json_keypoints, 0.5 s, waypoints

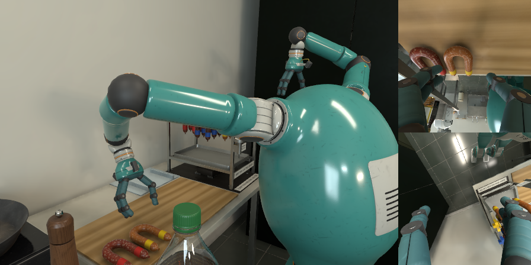R 330 -278 402, 0 0 -100, 0 100 0, 126, tips 0 -75 146, 12 74 147, -12 74 147. L 251 475 93, -51 -12 -85, 27 -96 -3, 82, tips 0 50 145, 12 -49 147, -12 -49 147. Base. Camera -476 757 504, 81 -54 -23, -55 -83 1
{"right": {"points": [329.4, -278.6, 522.5, 329.4, -351.4, 402.3, 329.7, -205.3, 402.6], "thumb": [0.0, -74.9, 145.6], "index": [11.5, 73.7, 146.7], "middle": [-11.5, 73.7, 146.7]}, "left": {"points": [311.6, 489.1, 195.1, 264.6, 425.8, 91.3, 236.9, 523.7, 94.0], "thumb": [0.0, 49.9, 145.5], "index": [11.5, -49.0, 146.6], "middle": [-11.5, -48.9, 146.5]}, "base": [0.0, 0.0, 0.000]}

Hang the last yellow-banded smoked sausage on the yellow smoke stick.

{"right": {"points": [329.1, -278.9, 522.3, 329.1, -351.8, 402.2, 329.4, -205.7, 402.4], "index": [11.5, 73.6, 146.8]}, "left": {"points": [299.0, 503.3, 175.0, 247.4, 441.0, 72.8, 214.5, 536.8, 81.6], "thumb": [0.0, 50.0, 145.4], "index": [11.5, -48.8, 146.6], "middle": [-11.5, -48.5, 146.2]}}
